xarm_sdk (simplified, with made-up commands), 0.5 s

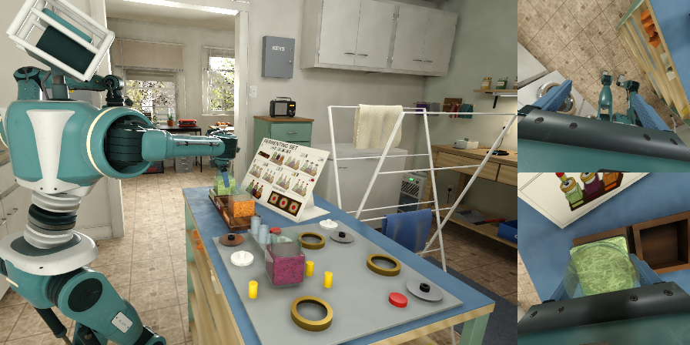R 602 -135 93, 16 -13 -98, -65 -76 -1, 86. L 353 221 287, 0 0 -100, 0 -100 0, 110. Base. Camera -434 -868 469, 85 46 -25, 48 -88 3
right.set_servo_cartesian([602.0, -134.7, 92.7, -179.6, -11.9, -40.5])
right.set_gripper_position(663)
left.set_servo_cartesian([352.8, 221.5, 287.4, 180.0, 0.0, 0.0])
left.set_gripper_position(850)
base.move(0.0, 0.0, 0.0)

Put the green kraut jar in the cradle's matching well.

right.set_servo_cartesian([600.6, -136.2, 81.1, -180.2, -12.0, -40.5])
right.set_gripper_position(586)
left.set_servo_cartesian([352.2, 221.3, 287.7, 180.0, 0.0, 0.0])
base.move(0.0, -0.1, 0.0)
